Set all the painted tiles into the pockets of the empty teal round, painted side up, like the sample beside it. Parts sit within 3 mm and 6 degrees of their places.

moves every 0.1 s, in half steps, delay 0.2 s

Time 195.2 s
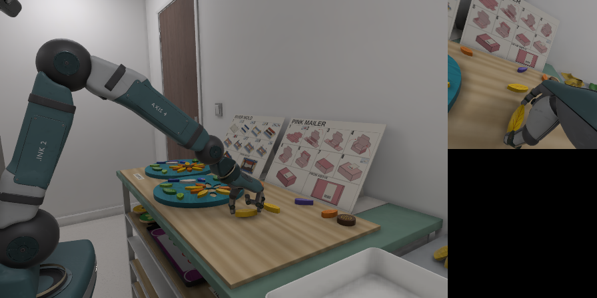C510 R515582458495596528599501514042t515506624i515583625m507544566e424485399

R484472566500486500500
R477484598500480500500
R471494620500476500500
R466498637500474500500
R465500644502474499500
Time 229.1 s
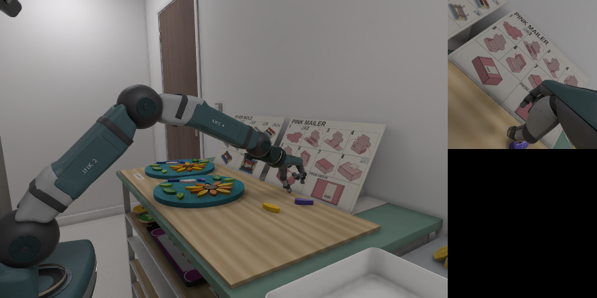C510 R560577492527594518581467549029t515516624i515577626m506544574e454507420

hold
R500500500
hold
hold
R501502502499500503500t500496500i500504500
R503504503496500506500
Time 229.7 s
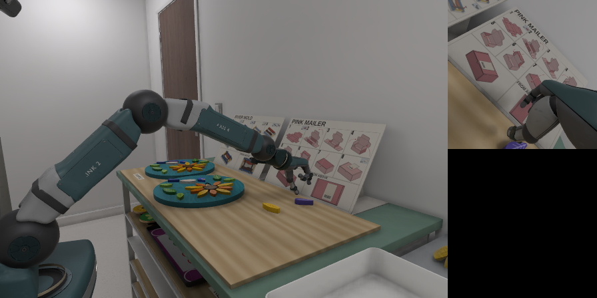C510 R564578491531593518579464550029t515516624i515577626m506544574e456509420

R504512505496500506500
R503520503497500503500
R503522501
R501516497
R495510487t501500500
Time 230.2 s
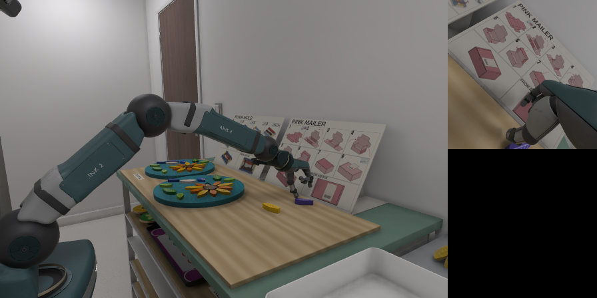C510 R564581492528595516580468551035t514512624i515581626m506544574e457511422

R492504473500502500500
R491500465500504500500
R494500462500504500500
R501500463500506500500
R507500463499506503500
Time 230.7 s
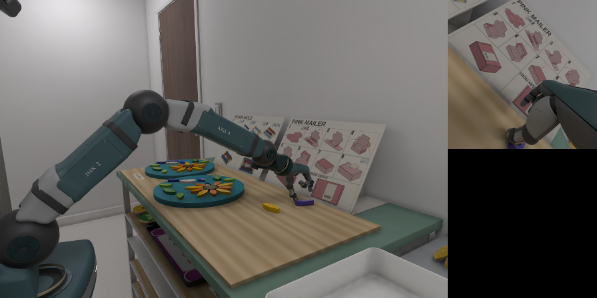C510 R563583486528595515581468550035t515512624i515581626m506544574e456509420

R512500463499506503500
R516500464500506500500
R520498469500506500500
R524500472500506500500
R526500473
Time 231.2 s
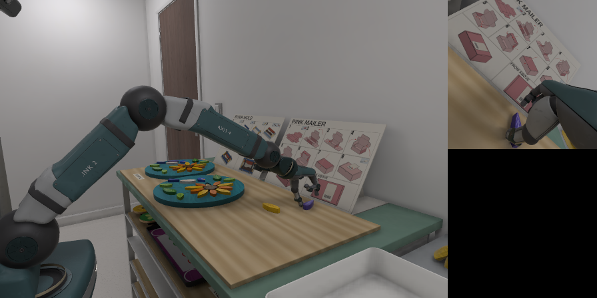C510 R566583477529595514583468545035t515512624i515581626m506544574e456507416

R529500474499504498500
R529500476500504500500
R533500479500506500500
R534498483
R532498488500504500500
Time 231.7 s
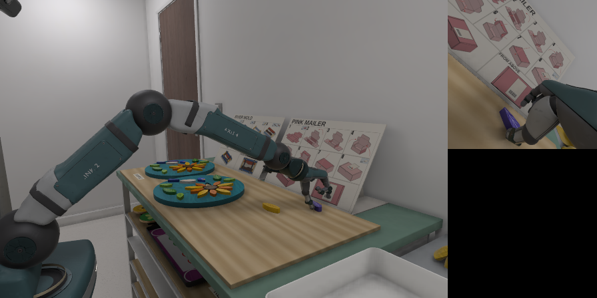C510 R573583470529595512585468541035t515512624i515581626m506544574e459510414

R521488492
R507478497
R498468501500500504500
R495466504496500512500
R491476510493502526500
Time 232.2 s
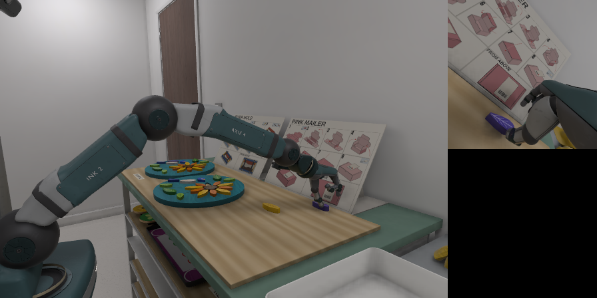C510 R578579468529595511586469539035t515512624i515581626m506544574e463513414

R485488516493504537500
R486504518491504538500
R487516516491504533500
R490522508494502519500
R494520502498500507500
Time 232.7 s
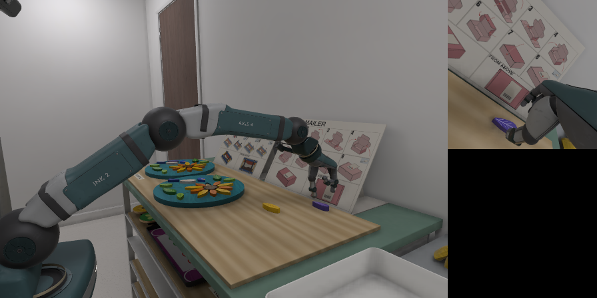C510 R574576471503600504592496538035t515512624i515581626m506544574e466519417

R497510499
hold
R500500500500500500500
hold
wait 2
R496500506493488498500t500505500i500495500
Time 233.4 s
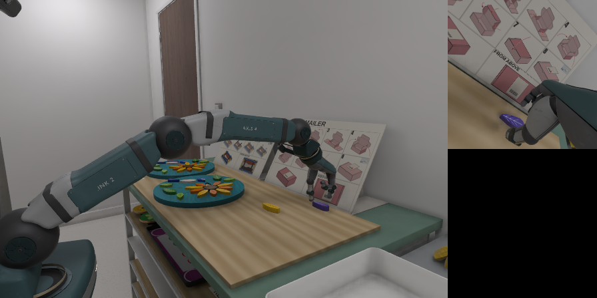C510 R573580472497600503593502538035t515512624i515581626m506544574e469524419

R491502510487476494500
R487510511484470491500t500505500i500495500
R487518511484472491500t500504500i500494500
R492524507489482493500t500504500i500494500
R497524503i500494500
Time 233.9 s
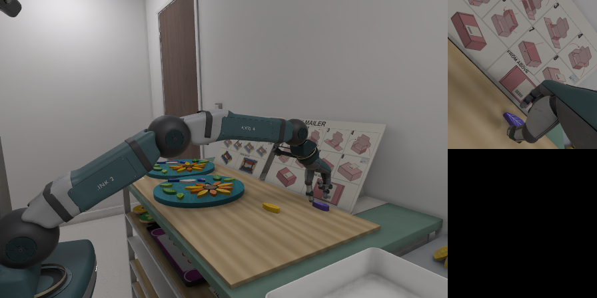C510 R571581473503600492584502555027t515518624i515575626m506544574e468523420

R498514501t500504500i500494500
R500504500500500500500t500504500i500494500
Ri500494500
R500500500t499504500i500494500
Rt499504500i500494500
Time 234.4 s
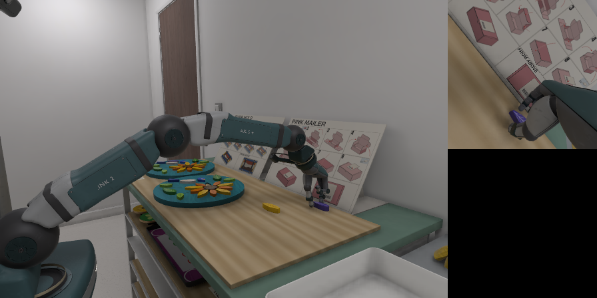C510 R571585474505599490582502557018t516522624i515567626m506544574e468523420

Rt500504500i501494500
Rt500504500i501493500
Rt500505500i501493500
Rt500505500i501493500
Rt500505500i501494499
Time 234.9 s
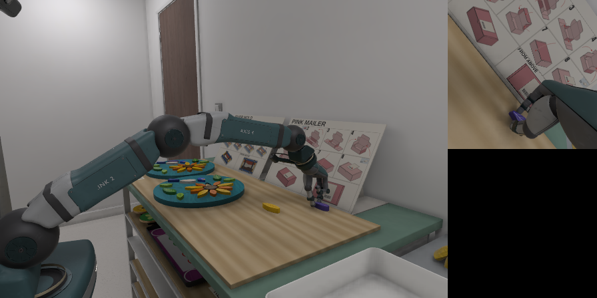C510 R571585474505599490582502557008t515528624i516557626m506544574e468523420

Rt500501500i500496499
Rt501504499i501494498m500500498
Rt501505498m500500497
Rt500507498i501493498m500500497
R500500500499498498500t500507498m500500497
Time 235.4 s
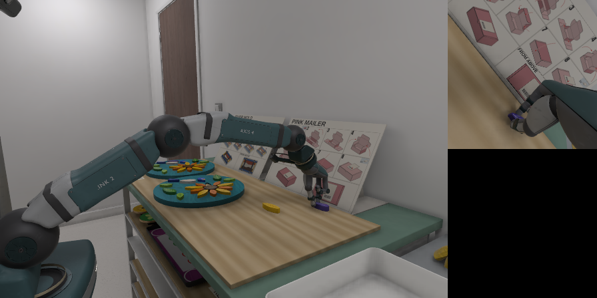C510 R571585474505599490582502557004t515530625i516553626m506544573e468523420

R498500501494490496500m500500497
R496500501488480492500m500500497
R497502503484470485500m500500497
R497500503482466481500
R496500501486474486500
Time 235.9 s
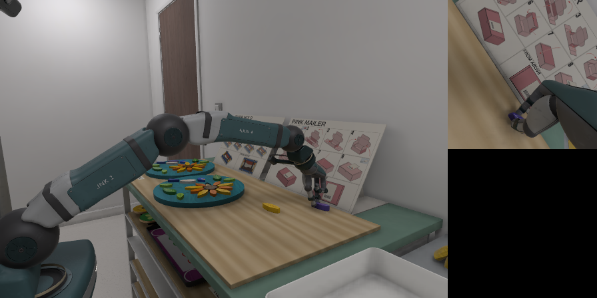C510 R571585474510598485576502565003t515531624i516553626m506544568e467523420

R496498500490484491500
R498484501
R498468501
R493460505500500500500
R481462512500498500500
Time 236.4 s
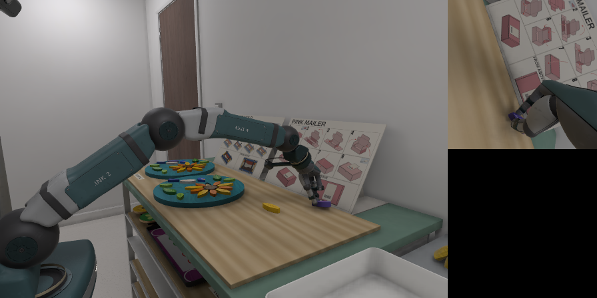C510 R571582474523595479564502577003t515531624i516553626m506544567e465519420

R460472524501494502500
R438482539501492502500
R417490553501488502500
R398496564501486502500
R380500573501484504500
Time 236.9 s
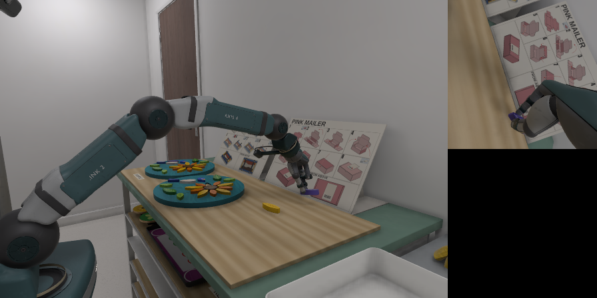C510 R560575480524595480560502580003t515531624i516553626m506544567e459513420

R368500582501480504500
R359500590501478504500
R354500594501476504500
R346500597501474504500
R344498597501474504500
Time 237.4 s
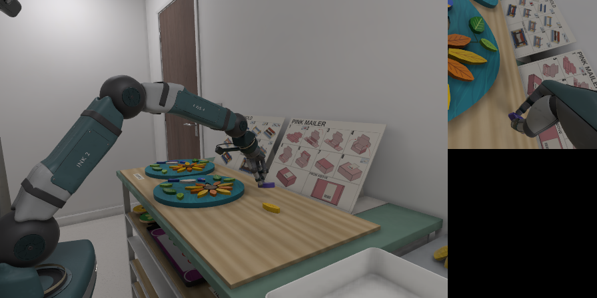C510 R527575501525596486545502589003t515531624i516553626m506544567e443501423

R346498597501474504500
R348500596501474504500
R357500591501476504500
R367500584501478504500
R381500575501480504500t502506499
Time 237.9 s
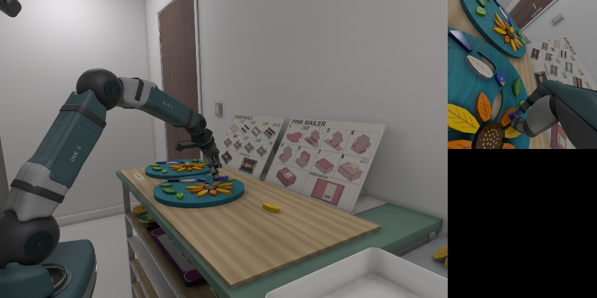C510 R488575525525597493522502598003t515531624i516553626m506544567e429496428

R396500565501482502500
R419502552501486502500
R439508538501490502500
R462510523501494502500
R481508512
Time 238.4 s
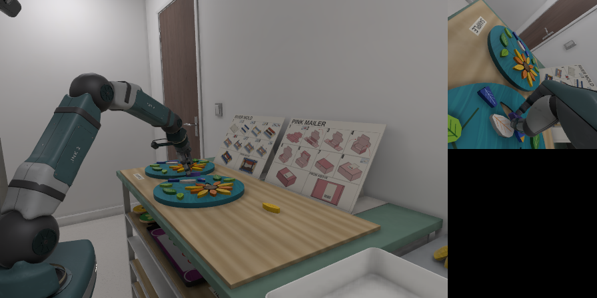C510 R462575542524597497506502600003t516531624i516553626m506544567e421498435

R493506503
hold
R500500500
hold
hold
hold
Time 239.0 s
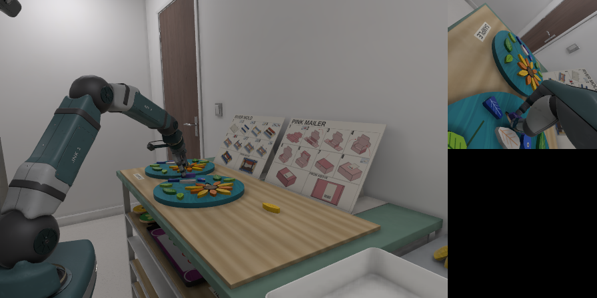C510 R458577544523597498504501600003t516531624i516553626m506544567e420499437

hold
R501500502502500499500
R500502504504502500500
R500506504504502500500
R500510504504502500500
R499514503
R500516500
R500514500
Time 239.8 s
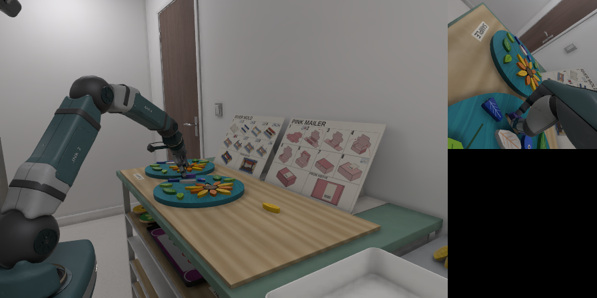C510 R458578545523597500505498600003t516531624i516553626m506544567e420499437

R500508500
R500504500
hold
hold
Rt500506499
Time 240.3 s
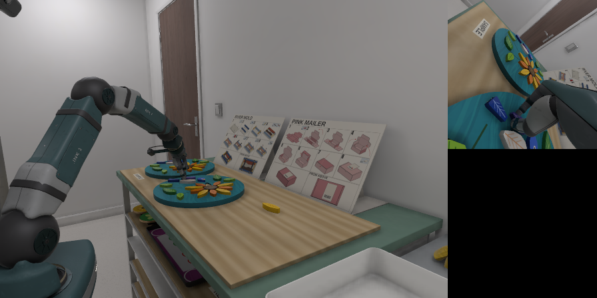C510 R458581545523597501505498600003t516531624i516553626m506544567e420500438

hold
hold
R500498500t500503499i501496499
R500496500t501500500i500499500
Rt501498500i500502500
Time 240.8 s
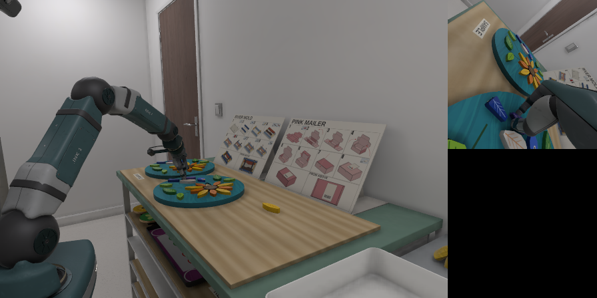C510 R458581545523597501506498600003t515531625i516553626m506544567e420500438

R500496500t500496500i499504500
R500488500t500494499i499513499m500500502
R499480498i498516498m500500505
R501476497t500499500i499510499m500500506
R502478499t500505500i500503500m500500502
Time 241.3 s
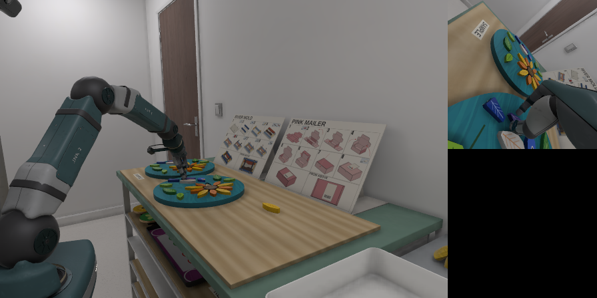C510 R458579546523597501505498600011t516525624i516558626m506544568e420500437

R500486500i500498501m500500502
Rt499505500m500500502
hold
hold
hold
R513498489500502500500t500494500i500506500
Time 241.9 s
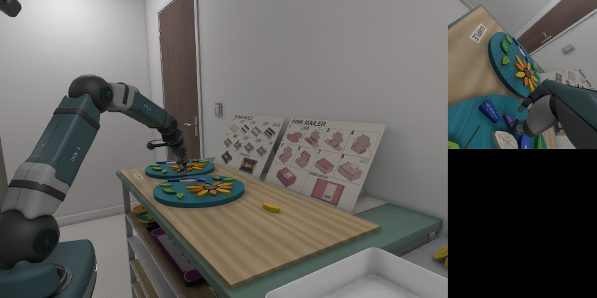C510 R458576545523597501505498600009t515530624i515564626m507544574e419499436

R527498475500506500500t500490500i500510500
R548498452499514503500
R567500434500520504500
R590500415500526504500
R605500400500530504500
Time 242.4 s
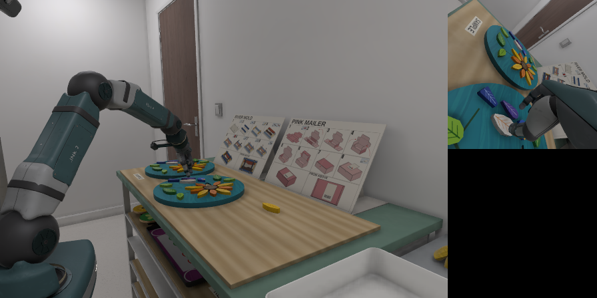C510 R465576538522598499513499599022t515521624i515573626m507544574e421497433

R618498387500534504500
R625498378500538504500
R630500374500540506500
R632500373500540506500
R630500374500540504500
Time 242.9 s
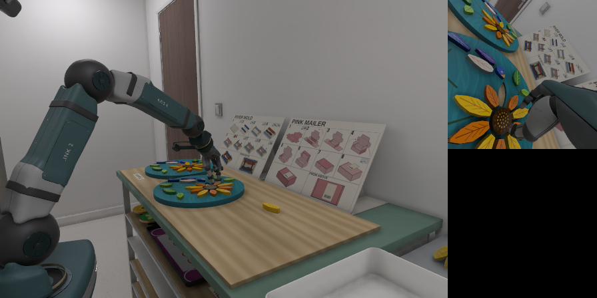C510 R494575510516599494542499591023t515520624i515574626m507544574e426492421

R625500378500538504500
R614500388500534504500
R600500402501528502500
R579508421501522502500
R561514441501518502500
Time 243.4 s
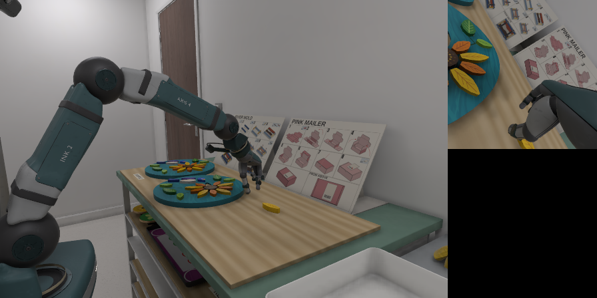C510 R524576481508599491570501572023t515520624i515574626m507544574e435492413

R536518465500510500500
R517516483
R503510492
R501504497500500500500
hold
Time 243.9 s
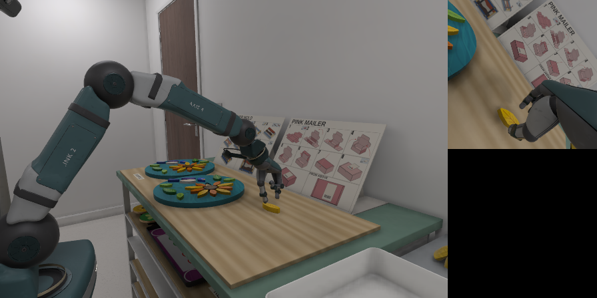C510 R535579470506599490577502564023t515520624i515574626m507544574e441495411

hold
hold
R499510498500502500500t501505500i500493500
R499520498501502502500
R499524498501502502500t500505500i500493499
R499524498t500504500i500493499
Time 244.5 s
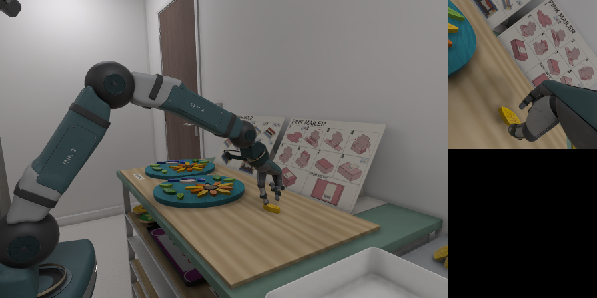C510 R535581470506599491577502563020t515522624i515571626m507544574e441495411

R499514498t500504500i500494500
Rt500504500
Rt500499500
Rt500503499i500497498
Rt500505499i501495498m500500497
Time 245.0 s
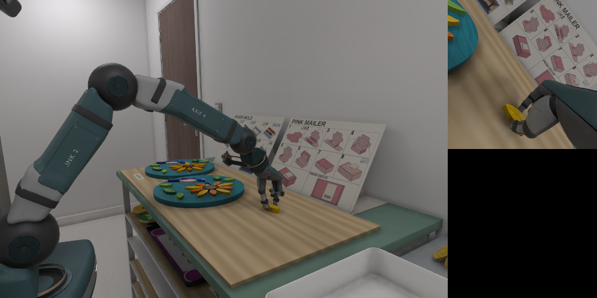C510 R534585470505599491578502563011t515527625i515563626m507544574e443496412

Rt501507499i501495499
R500500500502502499500m500500497
R502500499505510502500t500506499m500500497
R501500497511518507500t500505499m500500497
R502500495518532513500m500500497
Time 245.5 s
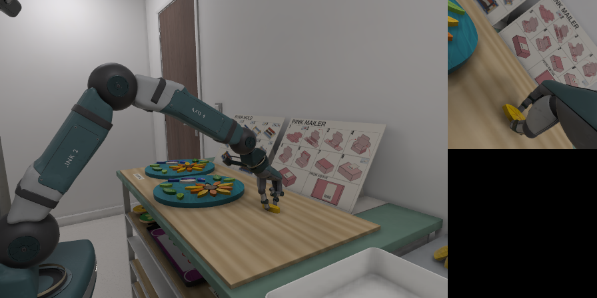C510 R535585470504600493579501561010t515528624i516562626m507544570e442496412

R502500493525544516500
R503502492535554514500
R501502491541560512500
R498502490548562509500
R498504488555562505500
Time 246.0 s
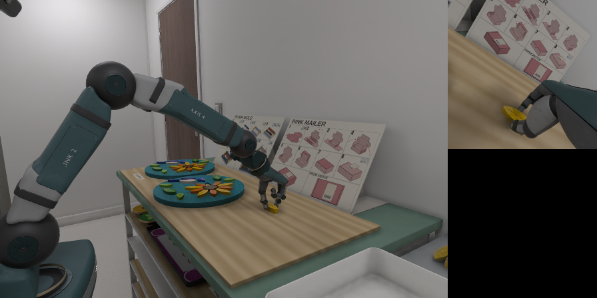C510 R535585469494599516596501529010t515528624i516562626m507544567e442495410

R496506489559558499500
R496508489561550496500
R495506491553538493500
R495506493540524491500
R499504496521512494500
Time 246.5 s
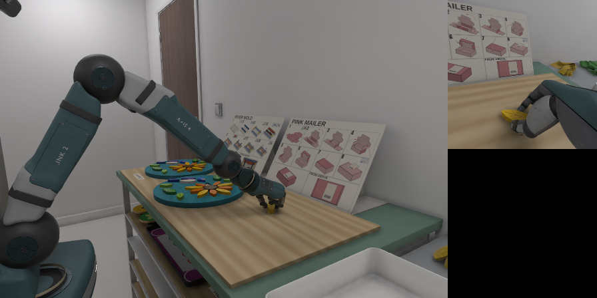C510 R534585468515575565597502476010t515528624i516562626m507544567e438492407

R499502498507504497500
R500500500
R500500500500500500500
hold
hold
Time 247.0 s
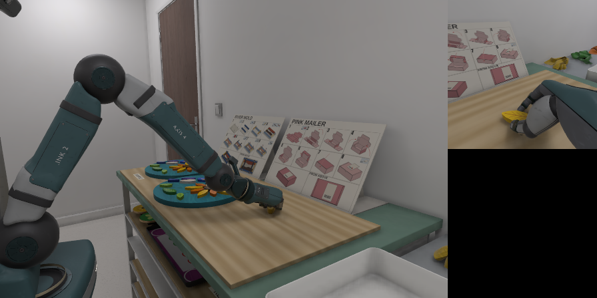C510 R534585468520567571596502471010t515528624i516562626m507544567e438492407

R500498500t501504499m500500499
R501498502t500501500i500499500
R502498506502500499500t500499500i500501500m500500501
R504502509t500497500i500503500m500500501
R504502511504500499500t500495500i500505500
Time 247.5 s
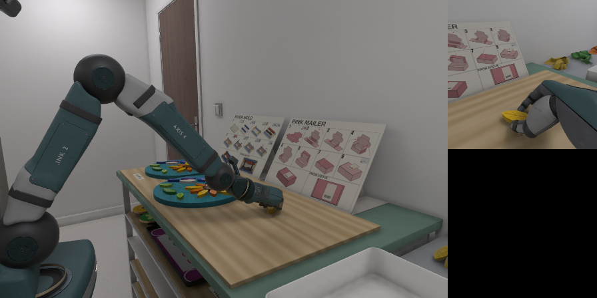C510 R534585468520567571596502471011t515528624i516563626m507544567e438492407

R502502510t500494500i500508500m500500502
R500500506t500498500i499506500m500499504
R501500502
Rm499500504
Ri500499500
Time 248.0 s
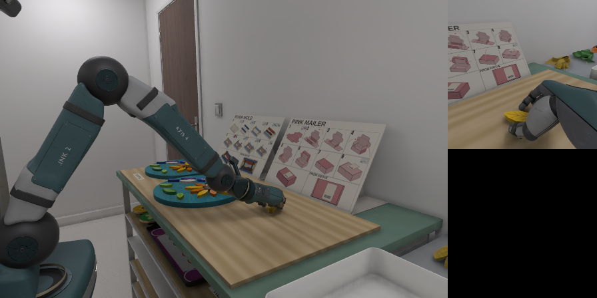C510 R535585471521566573596502471020t515522624i515571626m507543571e439493408

hold
Rm500500501
Rm500500501
hold
Rt500505500i500493500
R501498502494498502500
R501496504489494504500t500505500i500492499
R500496506484492504500t500505500i501492499
R502496506486492503500t500501499i500497499
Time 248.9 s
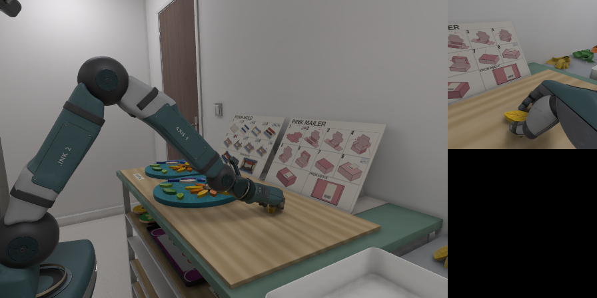C510 R535586471520567572596502472013t515526624i515566626m506543574e439493408

Rt501505498i501494498m500500499
R501498502498498501500t501506498m500500497
hold
Rm500500497
Rm500500497
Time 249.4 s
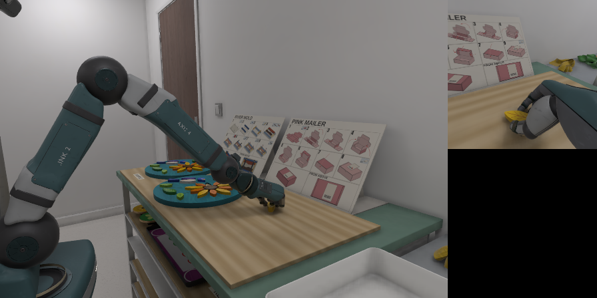C510 R535585472515573566597502477011t515527624i516562625m506543573e439493408

Rm500500497
R499498498
R501492497498500501500m500500497
R502482499
R499470503
R493462509500498500500
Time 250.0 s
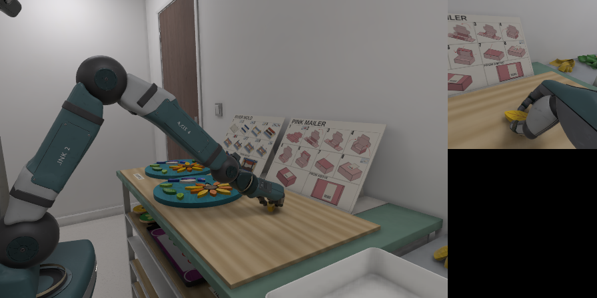C510 R535584471514574566597502477011t515527624i516562625m506544567e438492407

R476464526500494500500
R458472546502488499500
R436486567502484499500
R420496584504480499500
R407500599504478500500
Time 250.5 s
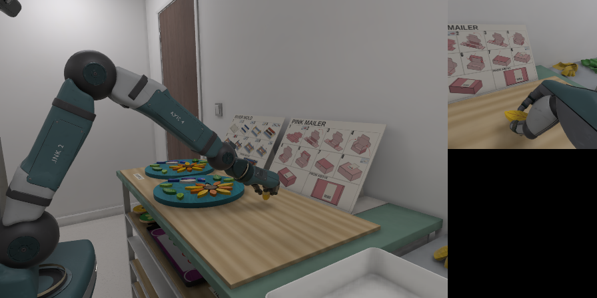C510 R530576477511574567598502481011t515527624i516562625m506544566e433490407

R400500608506476500500
R395500612506474500500
R395502612504474500500
R401500606505476502500
R408502597507478502500
